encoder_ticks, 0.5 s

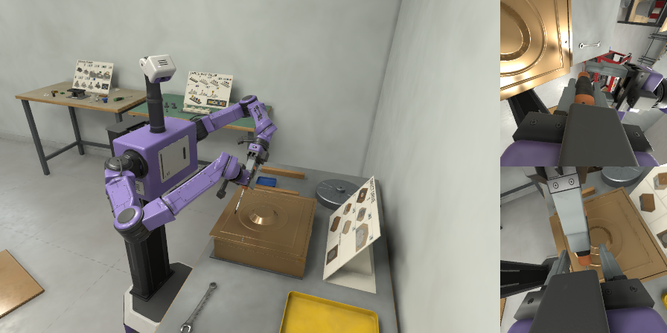R joints 79 42 118 107 -48 -85 -2, 471 -9 296, 0 71 -70, 100 -1 0, 55. L joints 120 46 73 106 -23 -62 63, 470 21 312, 0 -71 -70, 0 -70 71, 30. Torso joints 741. Base. Camera 942 -961 941, -38 80 -47, 89 45 3
2947,2521,3393,3265,1503,1085,2030,55,3419,2571,2874,3259,1789,1346,2767,30,741,0,0,2048

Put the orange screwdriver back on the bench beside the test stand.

2946,2518,3391,3265,1497,1090,2029,15,3418,2572,2874,3258,1790,1345,2767,0,741,0,0,2048
